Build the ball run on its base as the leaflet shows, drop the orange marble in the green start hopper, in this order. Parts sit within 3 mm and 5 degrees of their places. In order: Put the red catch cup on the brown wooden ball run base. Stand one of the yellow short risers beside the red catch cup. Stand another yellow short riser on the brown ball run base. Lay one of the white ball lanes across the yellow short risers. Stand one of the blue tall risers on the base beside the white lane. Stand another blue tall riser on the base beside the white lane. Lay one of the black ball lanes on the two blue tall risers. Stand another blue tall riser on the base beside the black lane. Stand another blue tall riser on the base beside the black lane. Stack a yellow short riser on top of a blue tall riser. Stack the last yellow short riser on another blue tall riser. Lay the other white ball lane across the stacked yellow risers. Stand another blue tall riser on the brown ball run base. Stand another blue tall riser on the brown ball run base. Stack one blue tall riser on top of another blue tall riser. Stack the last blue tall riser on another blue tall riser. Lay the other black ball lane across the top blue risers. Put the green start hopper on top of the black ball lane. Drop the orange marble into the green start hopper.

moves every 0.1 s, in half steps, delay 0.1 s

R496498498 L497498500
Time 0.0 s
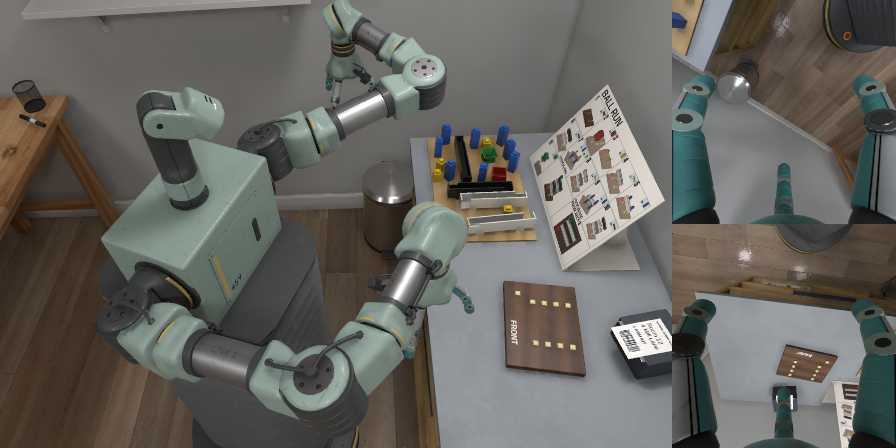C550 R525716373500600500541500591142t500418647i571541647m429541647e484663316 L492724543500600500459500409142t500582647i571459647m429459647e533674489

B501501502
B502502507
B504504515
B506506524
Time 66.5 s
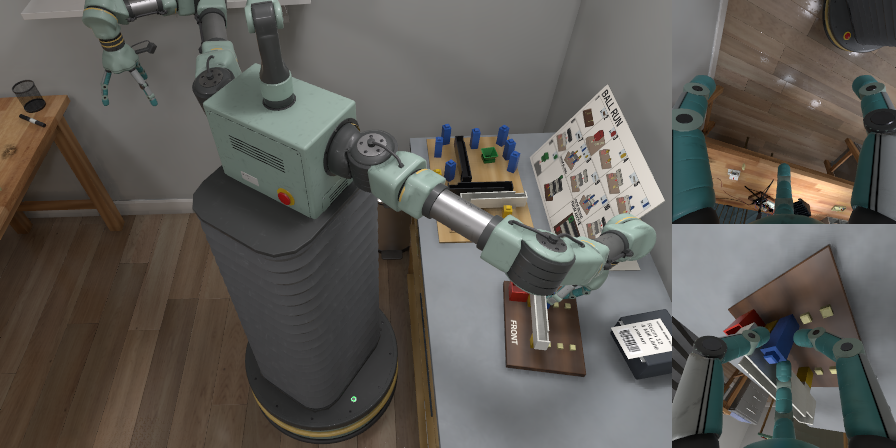C550 R610774419464593507530519406035t500474646i519511646m476514646e574693383 L340724566500600500581500442142t500582647i571459647m429459647e402674596

R498454501
R499434526496516501500
R500430557490536503500
R501446593485556506500
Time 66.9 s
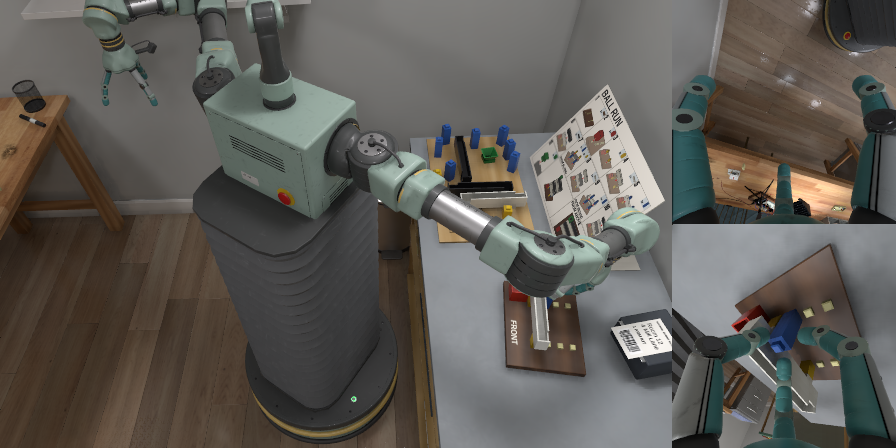C550 R610768420464593508528518406035t500474646i522513647m478513646e572692381 L340724566500600500581500442142t500582647i571459647m429459647e402674596

R503468616479568508500
R504486628477574509500
R505496632475578510500
R504498631477580509500
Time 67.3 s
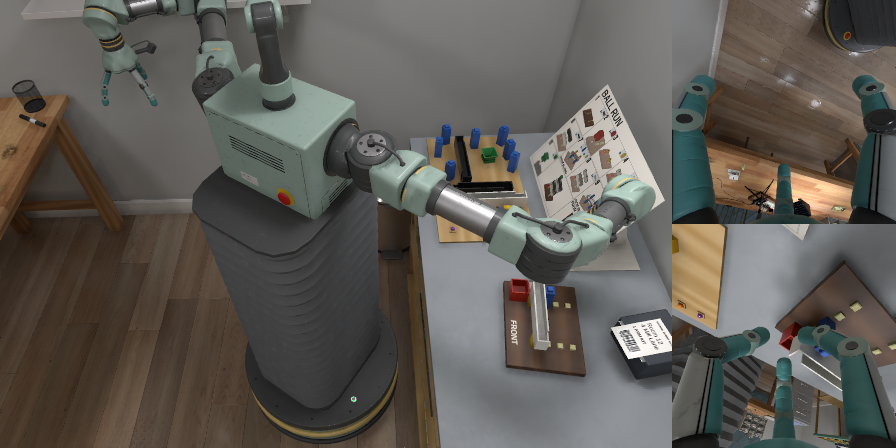C550 R610761438464593510491507401035t500474646i522513647m478513646e579691389 L340724566500600500581500442142t500582647i571459647m429459647e402674596

R505498630477580512500
R503496629477578512500e548482586
R504496631477578512500e545480596 Le503500500
R504496631477578512500e542482598
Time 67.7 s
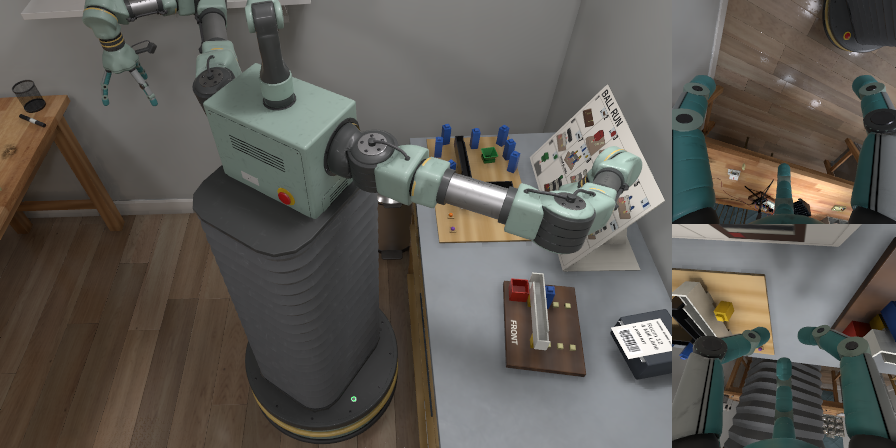C550 R612761464463592514442489419035t500474646i522513647m478513646e590687407 L340724566500600500581500442142t500582647i571459647m429459647e402673596

R505496630477580512500e537488602
R505496630476580515500
R504496631476578515500
R504496631477578516500
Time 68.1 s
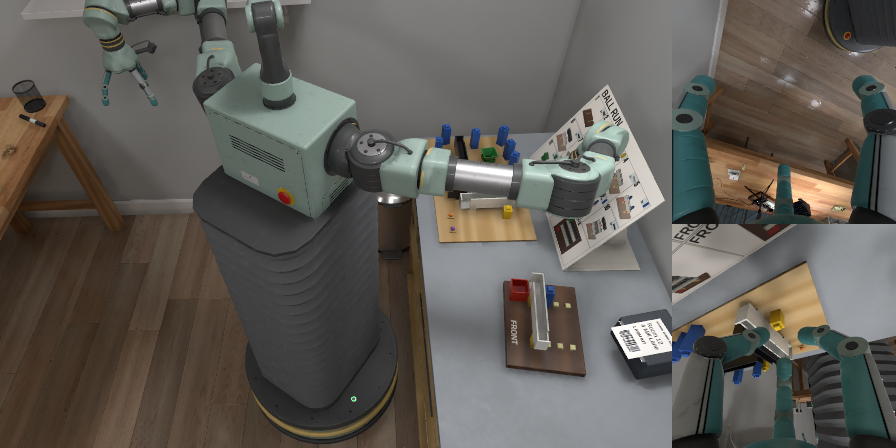C550 R613761485463591518416476452035t500474646i522513647m478513646e594686420 L340724566500600500581500442142t500582647i571459647m429459647e402674596

R503496629477578516500
R503498629476578518500
R503498629476576518500
R503498629477576519500
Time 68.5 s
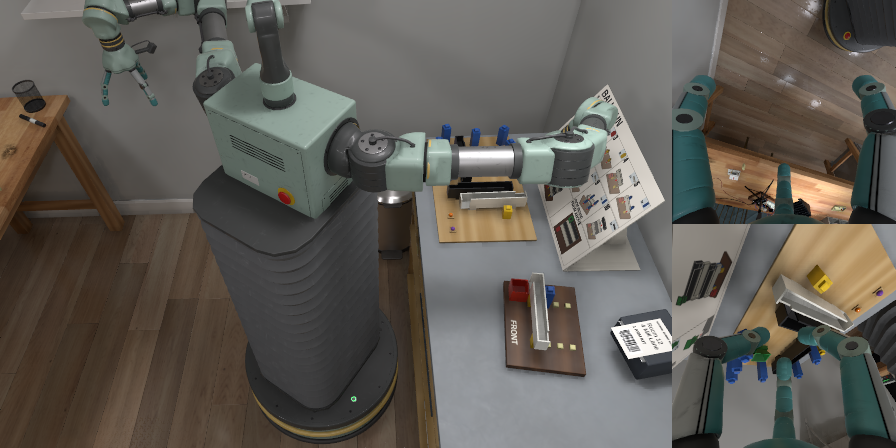C550 R614761508463590522407463499035t500474646i522513647m478513646e597686439 L340724566500600500581500442142t500582647i571459647m429459647e401674596

R503496626477574519500
R503506602482562516500
R502520570488542511500
R500524534494524505500
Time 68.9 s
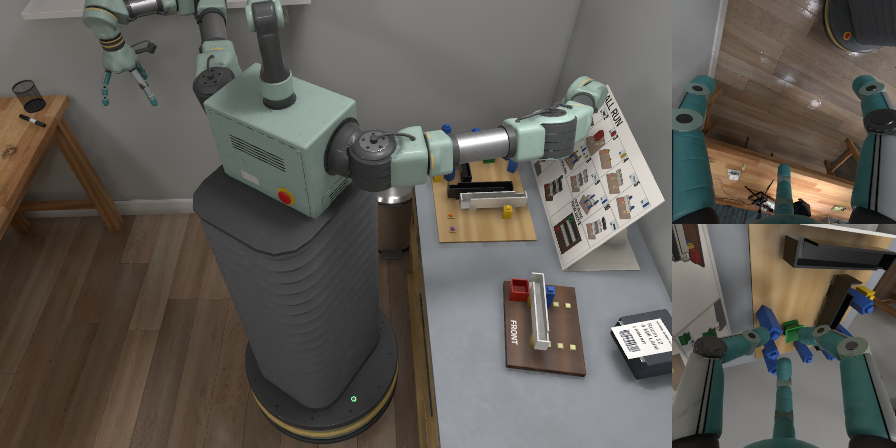C550 R614761530463589525421455543035t500474646i522513647m478513646e596689460 L340724566500600500581500442142t500582647i571459647m429459647e401674596

R499514513
hold
R500498497
hold
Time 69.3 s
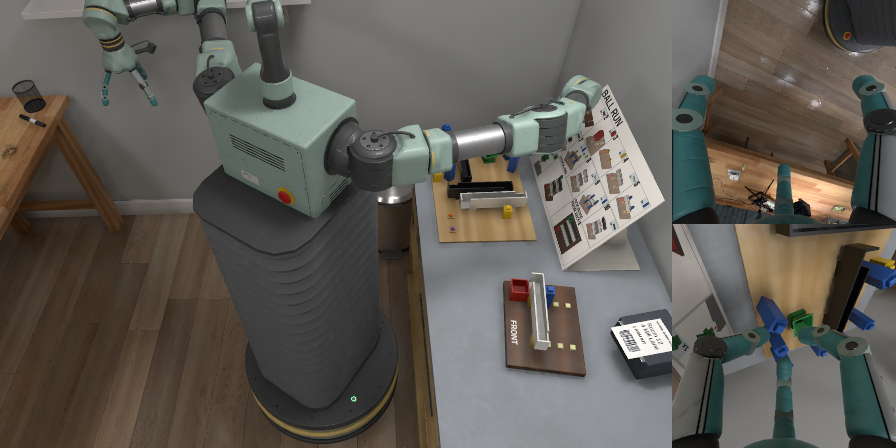C550 R615765535464589526427455552035t500474646i522513647m478513646e595691466 L340724566500600500581500442142t500582647i571459647m429459647e401674596

hold
R499516498
R498540497
R498558497
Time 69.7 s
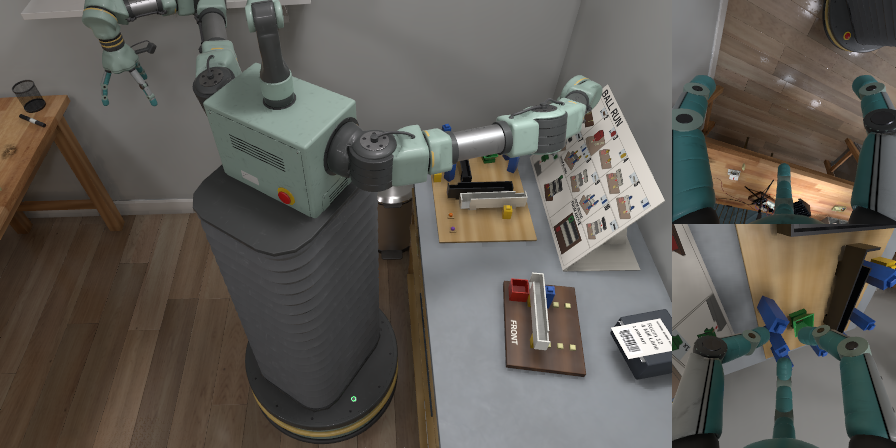C550 R615765535464589526427455552035t500474646i522513647m478513646e595692466 L340724566500600500581500442142t500582647i571459647m429459647e401674596

R498560497501500502500
R499544496
R498524497
hold
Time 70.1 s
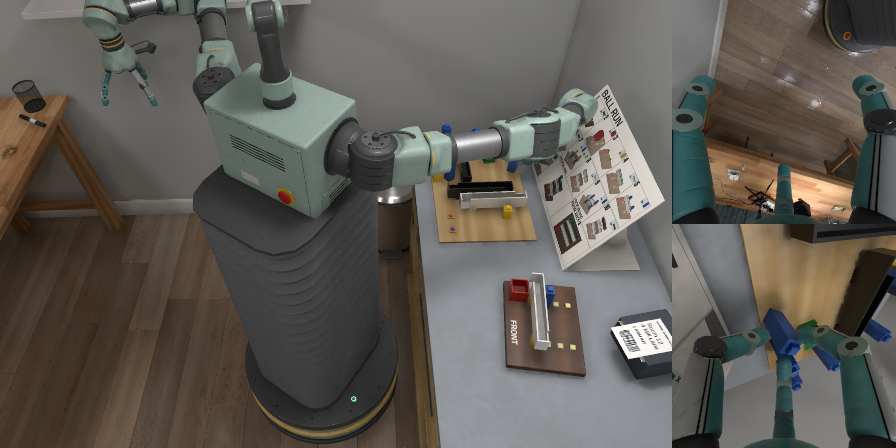C550 R615775535463589526428454552035t500474646i522513647m478513646e593699469 L340724566500600500581500442142t500582647i571459647m429459647e401674596

hold
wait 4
R499496496
hold
hold
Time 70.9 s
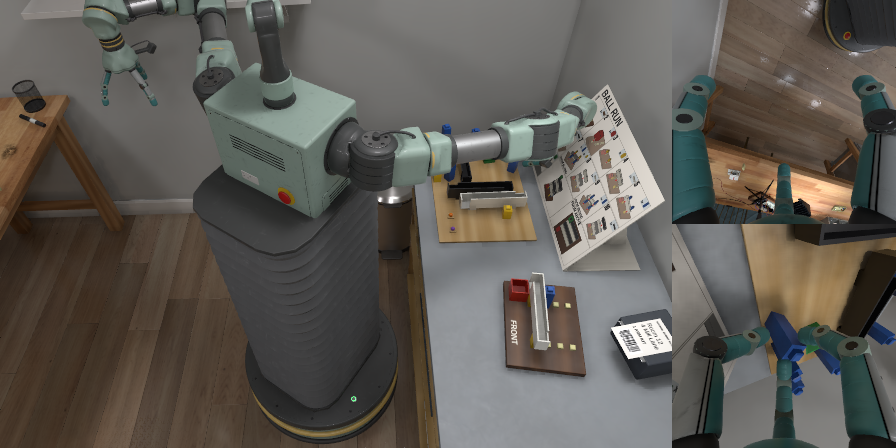C550 R615776535463589527428454552035t500474646i522513647m478513646e593699469 L340724566500600500581500442142t500582647i571459647m429459647e401674596

hold
Rt500501500i499499500
Rt500505500i496497500m503498501
hold
Rt500505500i495498500m504498500
Rt500505500i495498500m505497500
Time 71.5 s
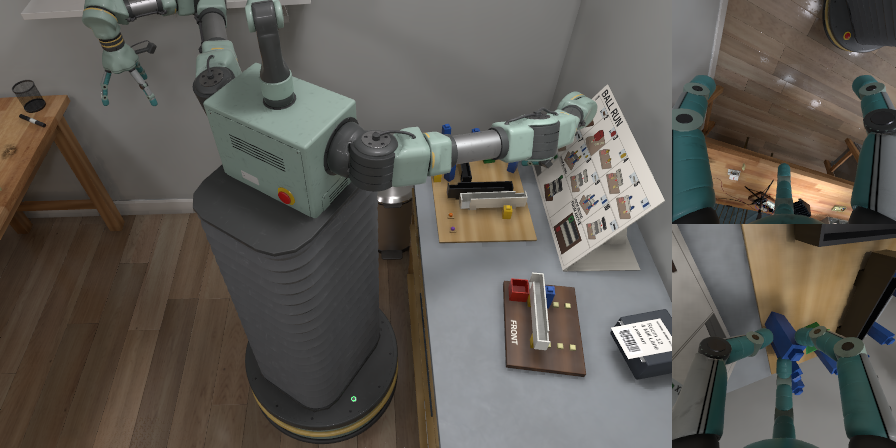C550 R615776535463589527428454552028t500479646i519510647m480512647e593699468 L340724566500600500581500442142t500582647i571459647m429459647e401674596

Rt500505500i495498500m505497500
Rt500505500i499500500m501500500
Rt500505500i500500499m500500499
Rt500505500
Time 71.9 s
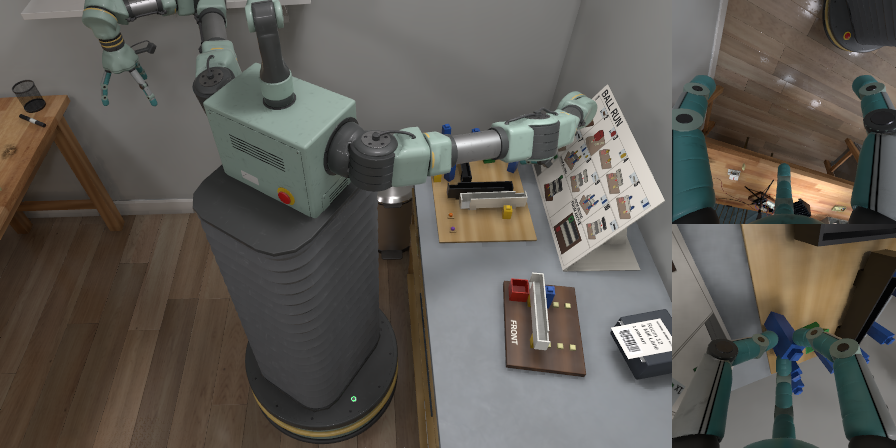C550 R615776535463589527428454552022t500484646i517510648m482510648e593699468 L340724566500600500581500442142t500582647i571459647m429459647e401674596

Rt500505500
Rt500505500
Rt500505500
Rt500505500
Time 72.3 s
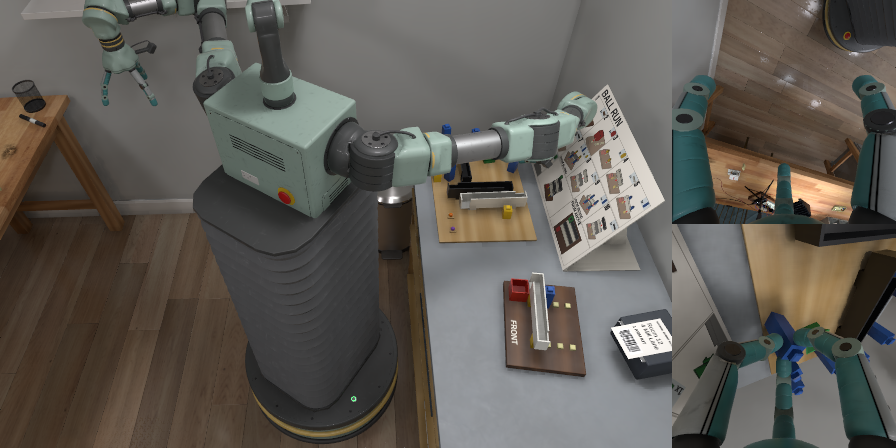C550 R615776535463589527428454552018t500491647i518510647m481511647e593699468 L340724566500600500581500442142t500582647i571459647m429459647e401674596

Rt500502500
Rt500504497i492496497m508496497
Rt500508494i486492493m514492493
Rt500511493i483490491m517490491
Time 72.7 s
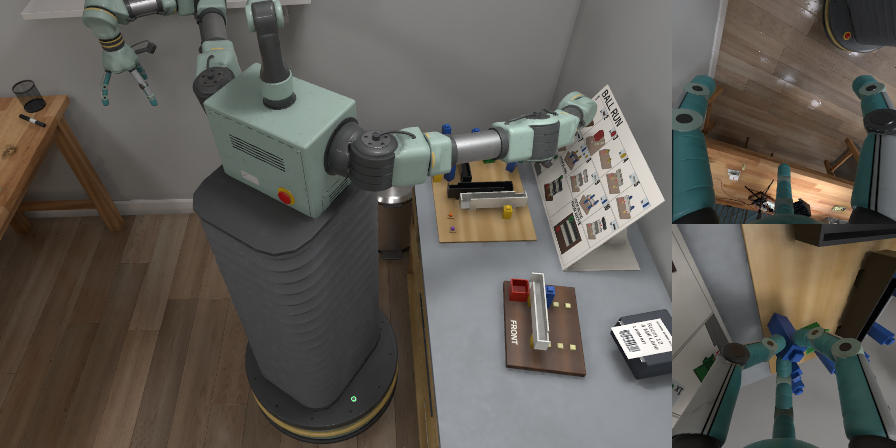C550 R615776535463589527428454552015t500494646i517509646m482510646e593699468 L340724566500600500581500442142t500582647i571459647m429459647e401674596

Ri484492491m516492491
Rm516493492
Rt500509495
hold
hold
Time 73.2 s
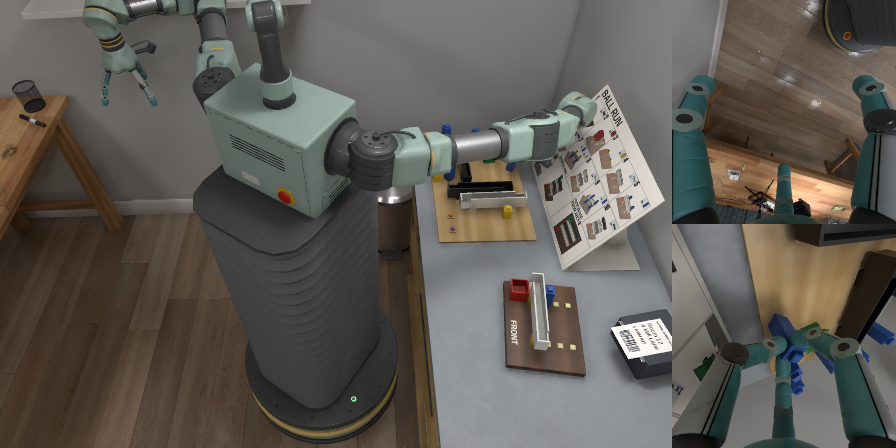C550 R615776535463589527428454552012t500494645i516508646m483509646e593699468 L340724566500600500581500442142t500582647i571459647m429459647e401674596

R498474497
R499448491
R500424466499498498500
R498422432499494498500e517438425
R497438398500490497500i484494492m516494492e520442399
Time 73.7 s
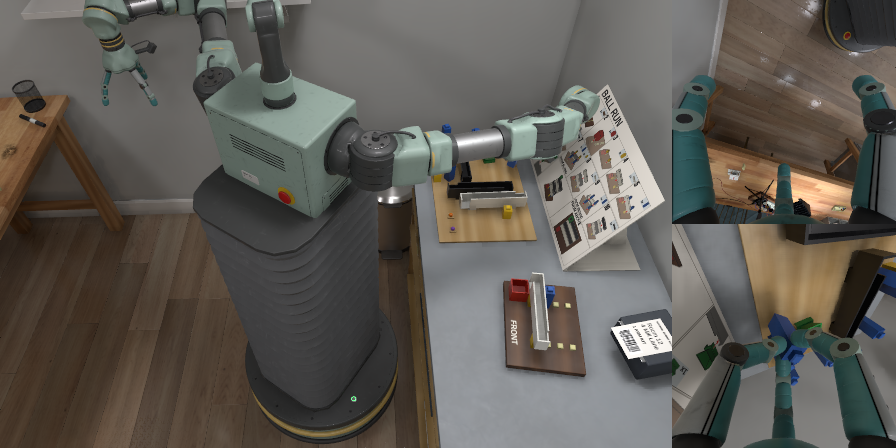C550 R615770533463589526427455552012t500494645i516508646m483509646e595694465 L340724566500600500581500442142t500582647i571459647m429459647e401674596

R498458375499488498500e512462387
R498474365499488498500e505478385
R499480362499488498500e498484385
R497482364499488498500e492482390
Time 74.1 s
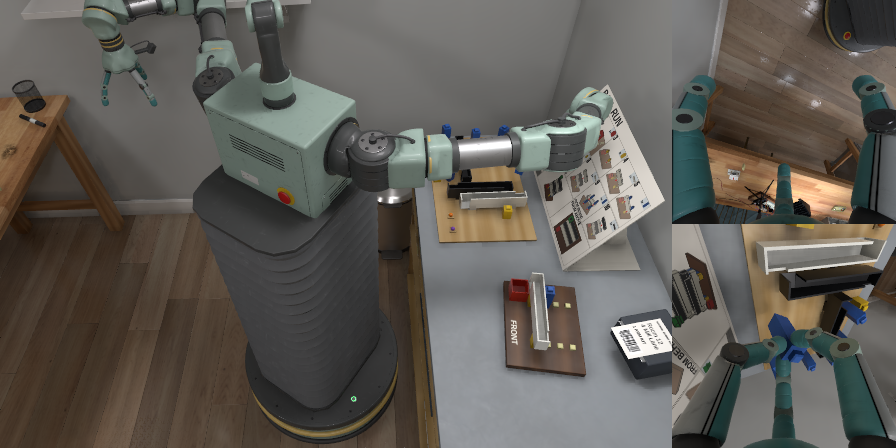C550 R615761511464590524423457547012t500495645i516508646m483509646e597685439 L340724566500600500581500442142t500582647i571459647m429459647e401674596

R497480364499488498500e486486392
R497480364499488498500
R496480362499486498500
R496482362498486497500i483495491
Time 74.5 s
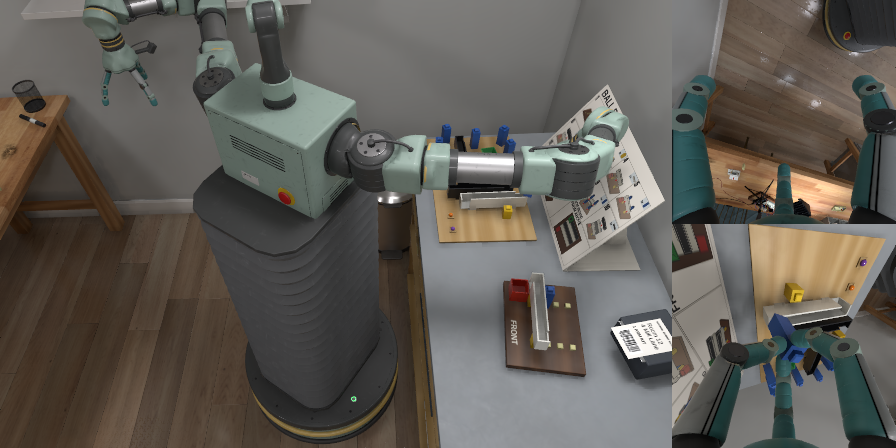C550 R615758490463591521420458542012t500495645i516508646m483509646e595684424 L340724566500600500581500442142t500582647i571459647m429459647e401674596

R497480364496486498500
R498480365497488500500
R498480365497488500500
R497482364499488498500
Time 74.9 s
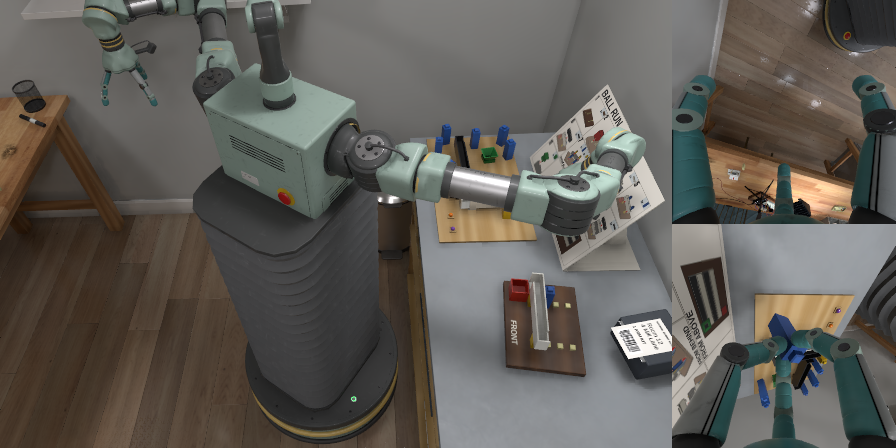C550 R614755466463591517416460536012t500495645i516508646m483509646e589686406 L340724566500600500581500442142t500582647i571459647m429459647e401674596

R497480364499488498500t500508496m517494492
R497480364499488498500
R497480364497488500500
R497480364497486500500
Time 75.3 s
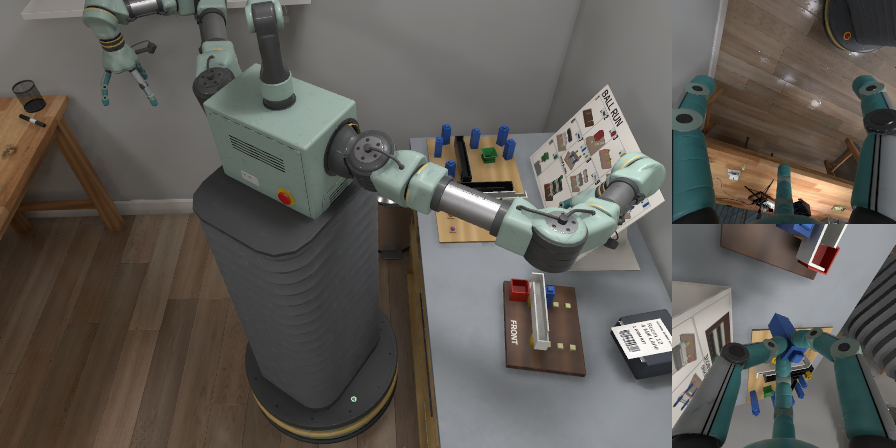C550 R614752442463592515413460530012t500495645i516509646m483509646e580691391 L340724566500600500581500442142t500582647i571459647m429459647e402674596

R500480364496486498500
R500480364498486497500e461502457
R499480362499488498500i483494491m518495491e465494462
R497480364497488500500e469488468
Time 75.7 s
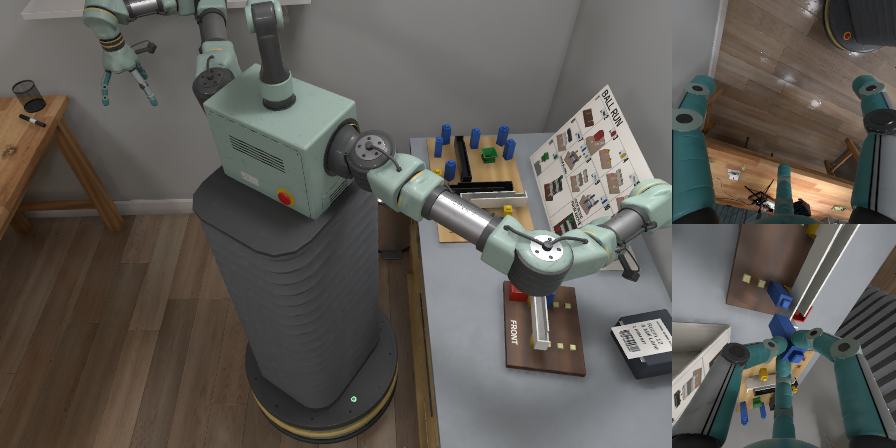C550 R614749416464593511410462523012t500495645i516509646m483509646e570693379 L340724566500600500581500442142t500582647i571459647m429459647e402674596

R495486368497488500500
R486518389497488500500
R474556417
R464590454499494498500e468540476
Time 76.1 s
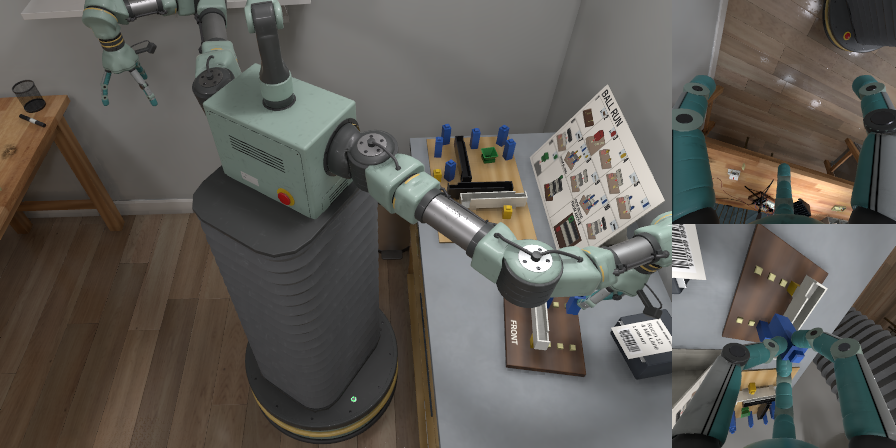C550 R613748396463593508409462518012t500495645i516509646m483510646e566691375 L340724566500600500581500442142t500582647i571459647m429459647e402674596

R460604482e471556481
R463594500e472556486
R471574504
R482542503
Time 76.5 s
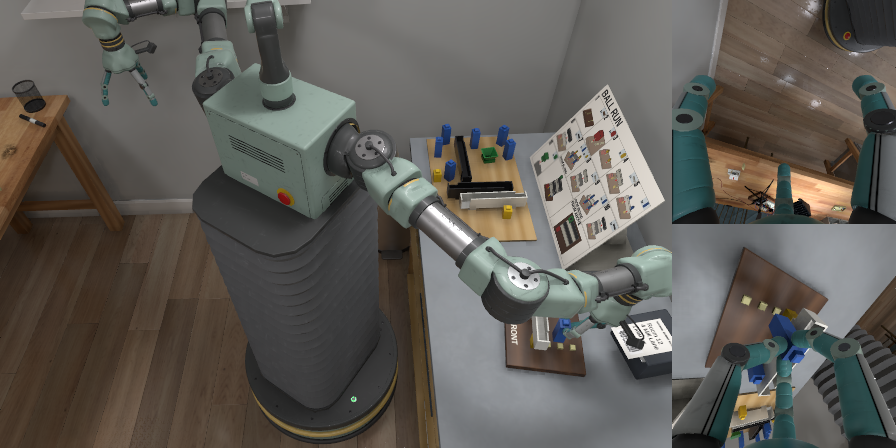C550 R607765390463593506409462515012t500495645i516509646m483510646e561699372 L340724566500600500581500442142t500582647i571459647m429459647e402674596

Rt500506496i482495491
hold
hold
Rt500506497
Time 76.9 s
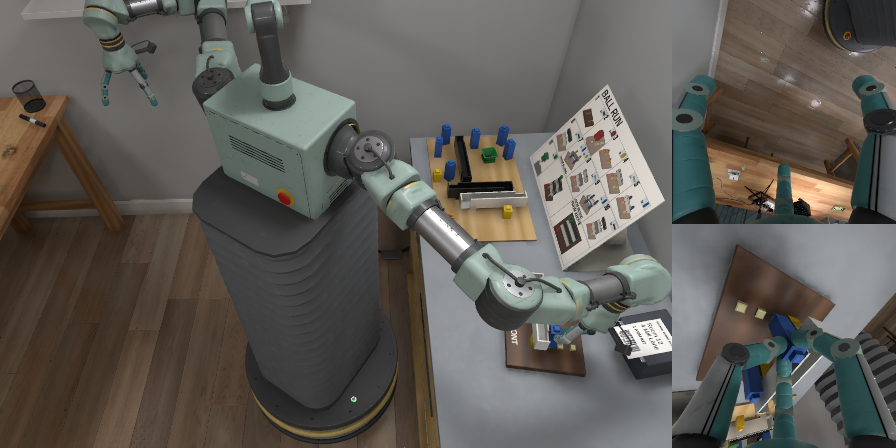C550 R605771391463593506408463515012t500495645i516509646m483510646e560702371 L340724566500600500581500442142t500582647i571459647m429459647e402674596

hold
R497500500
R497502500500502503500
R497504500
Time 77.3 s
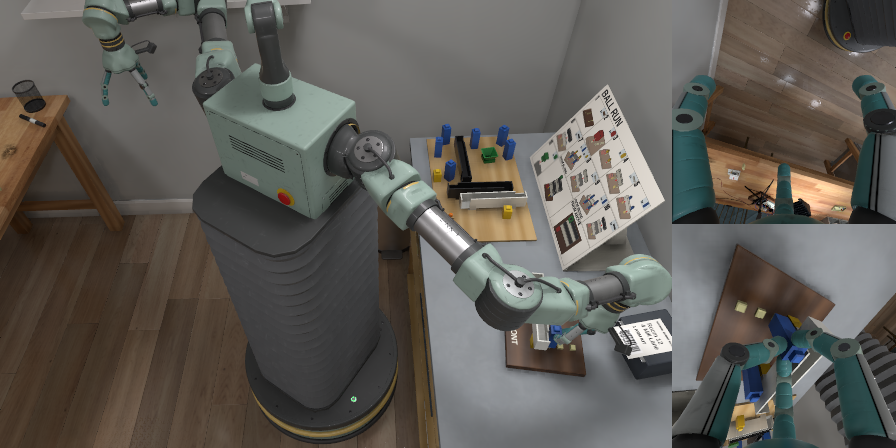C550 R605771391463593506408463516012t500495645i516509646m483510646e560702371 L340724566500600500581500441142t500582647i571459647m429459647e402674596

R497504500
R497506500
R497508500
R499510498
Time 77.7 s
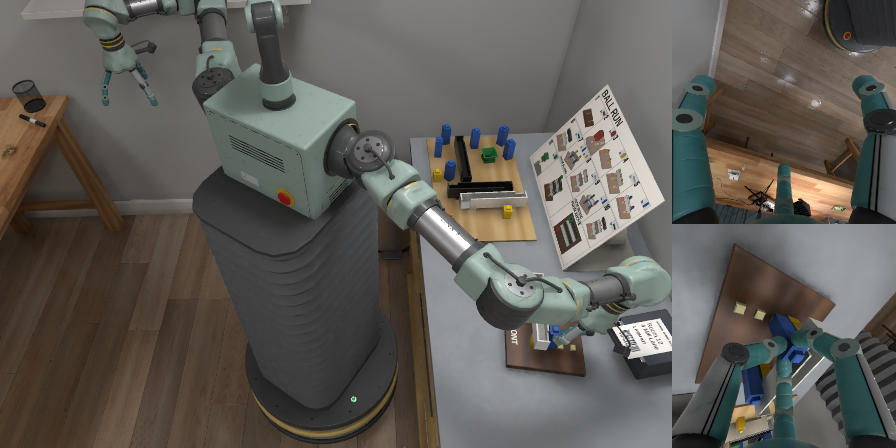C550 R605772391462592507409462516012t500495645i516509646m483510646e560703372 L340724566500600500581500442142t500582647i571459647m429459647e402674596

R499508498
R499506498i481495491
R499504498
Rt500505497
